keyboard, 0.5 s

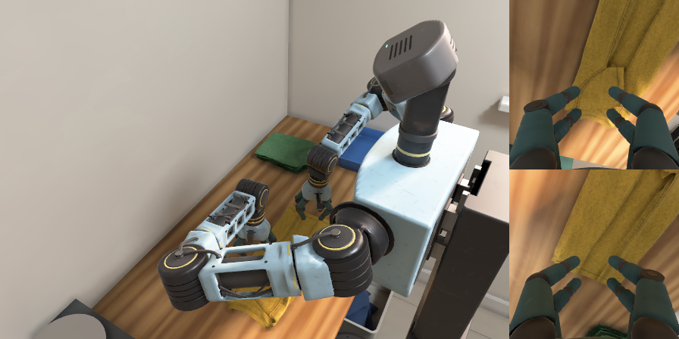R 144 897 876, -7 100 5, -100 -7 2, 38, tips 19 -27 131, 19 27 131, -19 27 131, -19 -27 132. L -34 877 710, 0 100 0, 98 0 -20, 38, tips 19 27 131, 19 -27 131, -19 -27 131, -19 27 131. Base. Camera 987, -3 63 77, 100 4 0

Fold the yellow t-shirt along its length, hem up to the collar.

R> d1 x1 L> d1 B -4 4 -8.6
